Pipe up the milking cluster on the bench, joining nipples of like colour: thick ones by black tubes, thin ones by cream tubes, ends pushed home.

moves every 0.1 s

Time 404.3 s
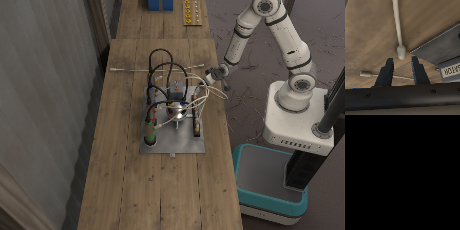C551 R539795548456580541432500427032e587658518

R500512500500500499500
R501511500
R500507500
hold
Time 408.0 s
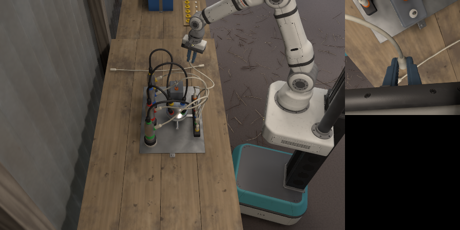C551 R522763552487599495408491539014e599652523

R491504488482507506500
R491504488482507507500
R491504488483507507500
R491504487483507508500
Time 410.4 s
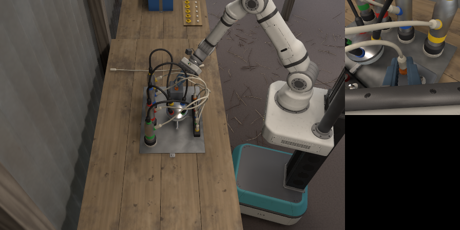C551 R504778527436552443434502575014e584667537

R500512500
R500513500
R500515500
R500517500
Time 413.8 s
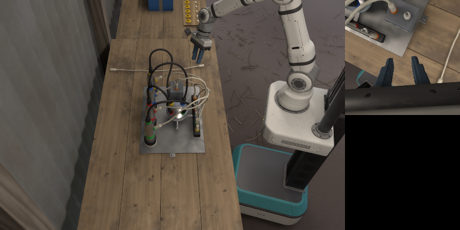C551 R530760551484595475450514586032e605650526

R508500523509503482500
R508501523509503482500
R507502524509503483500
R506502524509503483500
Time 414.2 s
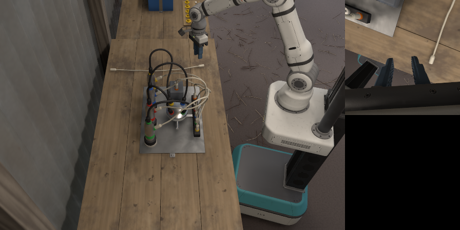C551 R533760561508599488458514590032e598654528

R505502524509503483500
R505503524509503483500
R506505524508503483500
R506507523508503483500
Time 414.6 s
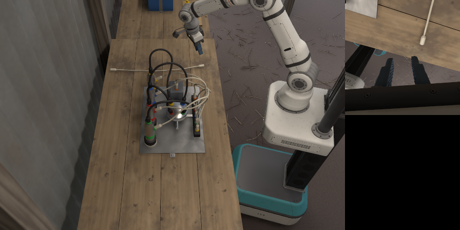C551 R535762572532595499466513593032e589661532

R506510523509503483500
R507513522509502483500
R507517520509502483500
R507521518509503483500
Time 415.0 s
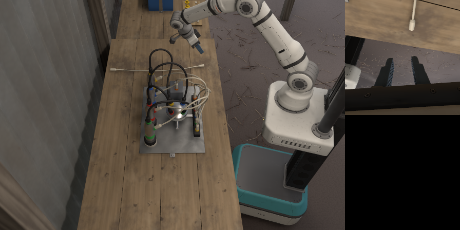C551 R538768581555583509472508596032e578672537

R507525514509503483500
R507529511508503484500
R507531508508502485500
R506531507507502486500
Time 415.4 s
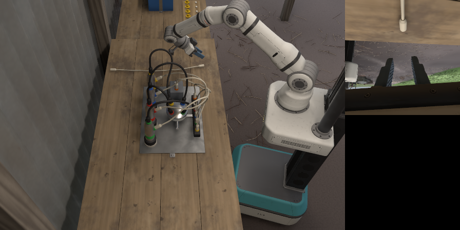C551 R541779585572568515477503597032e568687541

R504529504505502490500
R503526503503501494500
R502515501
R501505500
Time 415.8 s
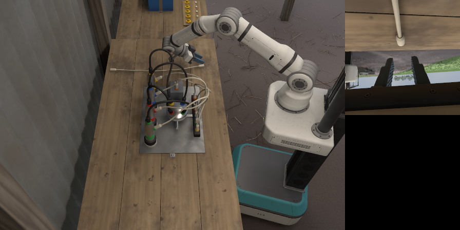C551 R542789586579559517479500598032e562699543

hold
hold
R500509500500501500500
R500518500
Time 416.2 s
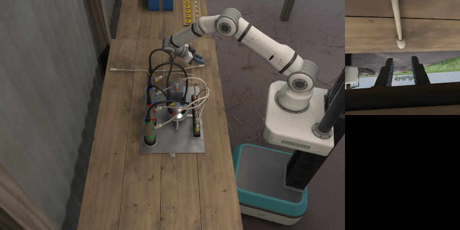C551 R542792586579559516480500598032e562700544

R500519500
R501514500
R501512500
R500511500
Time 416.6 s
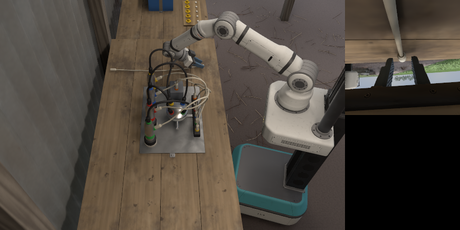C551 R542798586579559516480500598032e560704544

R500507500
R500502500
hold
R500500500500500500468
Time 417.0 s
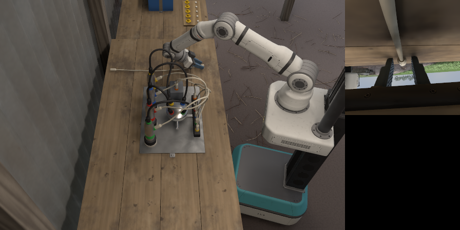C551 R542799586579559516480500598031e560706545

hold
hold
hold
hold
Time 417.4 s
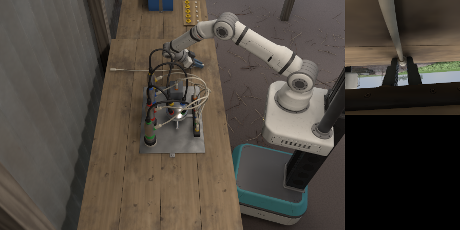C551 R542799586579559516480500598014e560706545

hold
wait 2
R501489500499501501500
R503477501498502503500
R510468503494504507500
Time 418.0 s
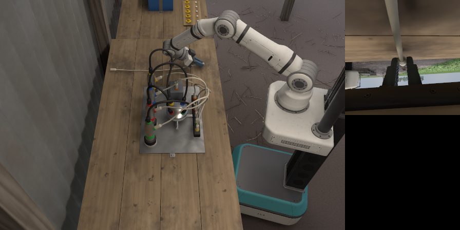C551 R542795586578561514481501598014e561701545

R516467504490506509500
R519468505488507511500
R519470505487508512500
R518471505487508513500
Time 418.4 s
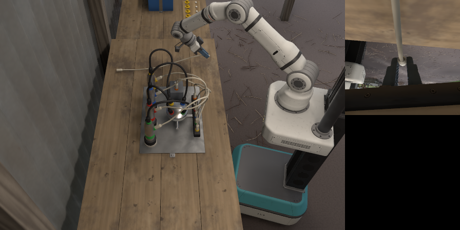C551 R550781588568574496489515598014e573685549

R518471505488508514500
R517472504489508514500
R517472503490508514500
R518472501491508515500
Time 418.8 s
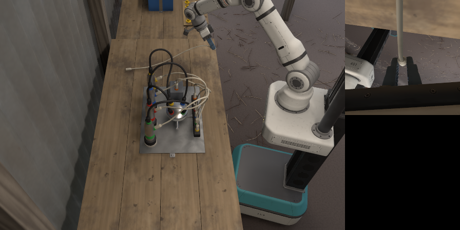C551 R557770590550584476496529595014e588673552

R518471497492508515500
R518471491492508516500
R517473484493508516500
R516476476494508516500
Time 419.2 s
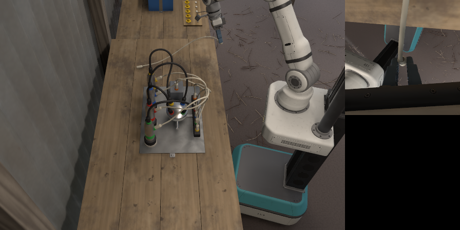C551 R564758587525589462498539592014e603660548

R514479469495508517500
R510485463496508518500
R507490460497507518500
R504495458499507517500
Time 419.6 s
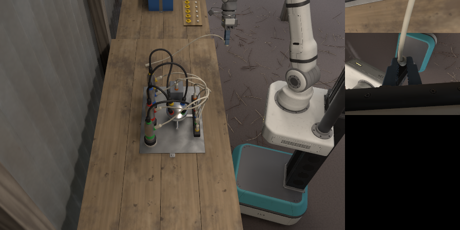C551 R569751574500590456498544590014e618648536

R502498458501507518500
R500502458503506518500
R497506458504504518500
R492514457505503518500
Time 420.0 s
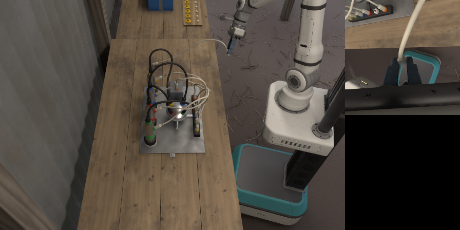C551 R569752553470587460494540592014e630642521

R487521458506501518500
R480528463506499516500
R473532470506496514500
R466533475507493511500
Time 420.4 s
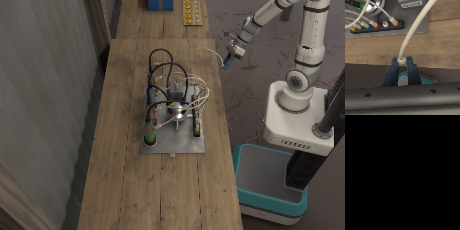C551 R561763538450580467485529594014e629641518

R462532476508491508500
R462528471510489507500
R465524465511488506500
R469519460511487506500
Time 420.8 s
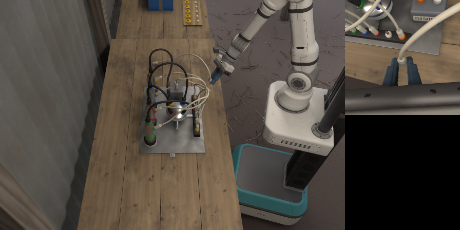C551 R545775525446579471469513594014e613646521

R472515459510487505500
R474511468507490504500
R474507479504493503500
R476507486
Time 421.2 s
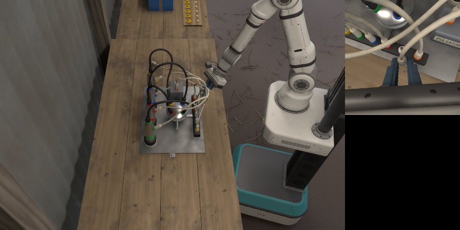C551 R534781512446580472455501589014e602649516

R478507489501499501500
R486505493
hold
hold
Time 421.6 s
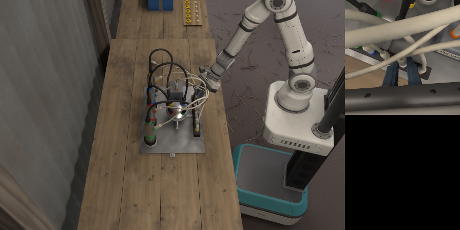C551 R528783509446579473454500589014e597652515

hold
hold
hold
hold
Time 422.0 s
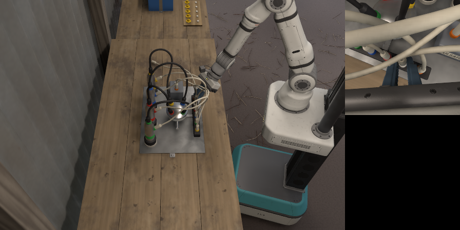C551 R528783509446579473454500589014e597652515

hold
hold
hold
R499501499
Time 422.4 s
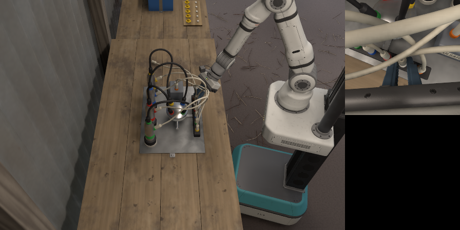C551 R528783509446579473454500589014e597652515

R498504499499500500500
R499507499
R500510500
R501511500
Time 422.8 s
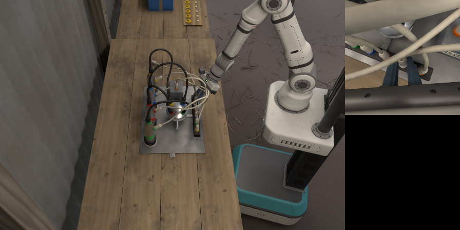C551 R528786508446579472454500589014e594653516

R500511500
R501513500
R500516500
R500516500
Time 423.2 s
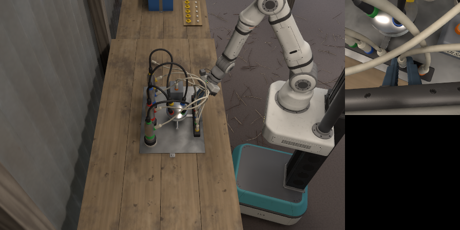C551 R528788509443577471454500589014e591655517

R500519500
hold
R501513500
R501508500
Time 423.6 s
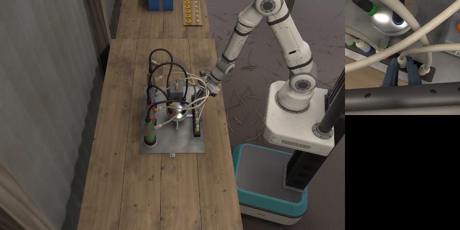C551 R528790509443577471454500589014e589657518

R501503500
R501500500
R500497500
R500496500
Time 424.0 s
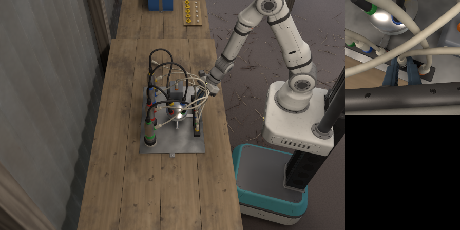C551 R528790509446579472455500589014e591656517

hold
R500496500500500501500
hold
hold
R500496500500500501510
